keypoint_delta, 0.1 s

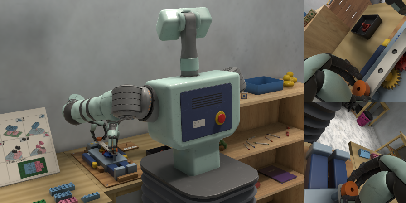R -176 654 1595, 0 100 -1, -17 -1 -99, 20, tips 13 22 104, 20 55 105, 5 55 105. L -260 654 1738, 0 100 0, -94 0 -35, 28, tips 13 -19 105, 21 -60 105, 4 -60 105. Base. Camera 754, 0 27 96, 100 2 0

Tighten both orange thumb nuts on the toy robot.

R500500499498499487502499517t502520493i499492497m500492496 L500500500496500497504500501t499501499i500499500m500499500 B500500500
